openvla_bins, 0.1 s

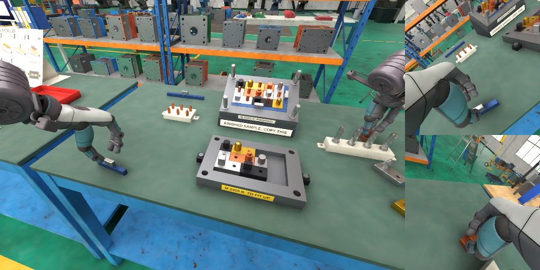R 586 -19 650, 1 79 61, 93 -23 29, 10, tips 22 42 152, 33 71 154, 9 73 154. L -270 47 521, 0 79 61, -43 55 -71, 27, tips 21 -34 153, 34 -82 155, 9 -82 154. Base. Camera 422, 0 -79 -61

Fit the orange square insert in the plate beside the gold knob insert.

128 128 128 128 128 128 0 128 128 128 128 128 128 128 128 128 128 128 128 128 128 128 59 128 128 128 128 128 128 128 128 128 128 128 128
